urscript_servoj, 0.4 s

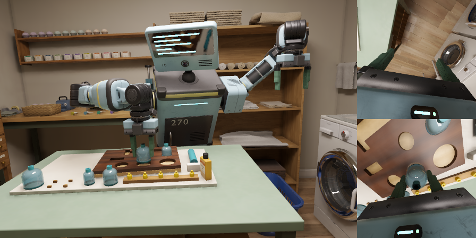R joints 139 49 -99 102 -79 91 -107, 520 -257 77, 0 0 -100, 34 94 0, 51. L joints 3 137 48 87 129 -98 30, 493 332 282, 0 0 -100, 0 100 0, 110. Torso joints 328. Base. Camera 1310 -259 344, -97 16 -19, 17 98 -4
servoj([2.4248, 0.8564, -1.7332, 1.7874, -1.3768, 1.5811, -1.8761]) # right
rq_move(137) # right
servoj([0.0548, 2.3884, 0.8314, 1.5141, 2.2598, -1.7185, 0.5300]) # left
rq_move(0) # left
set_torso([0.328])
set_base([0.000, 0.000, 0.0000])

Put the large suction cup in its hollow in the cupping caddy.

servoj([2.4198, 0.8601, -1.7346, 1.7867, -1.3814, 1.5775, -1.8810]) # right
rq_move(150) # right
set_base([0.000, 0.000, -0.0002])
